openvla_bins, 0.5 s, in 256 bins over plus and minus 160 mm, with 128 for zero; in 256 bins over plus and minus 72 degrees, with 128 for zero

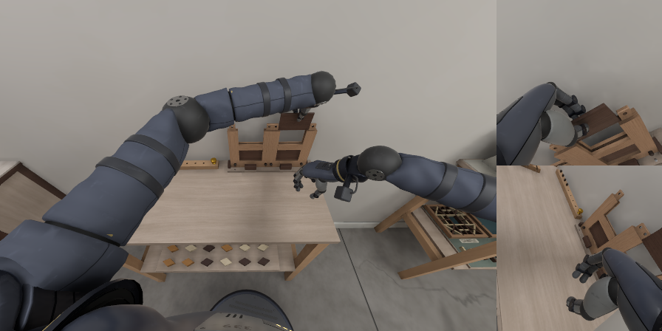R 185 81 534, 0 68 74, -71 -52 47, 31, tips 15 24 124, 24 70 125, 6 70 125, -10 40 66, -21 39 59. L 186 -181 613, 6 47 88, 6 88 -48, 2, tips 15 -37 124, 24 -54 125, 6 -55 125, -10 -42 57, -22 -41 52. Base. Head 12 47. Camera 618, 0 -68 -73

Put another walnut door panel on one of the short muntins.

128 128 128 128 128 128 82 128 128 128 128 128 128 128 128 128 128 128 128 128 128 128 128 122 138 110 128 128 0 128 128 128 128 128 128 128 128 128 128 128 128 128 128 128 128 128 128 128 128
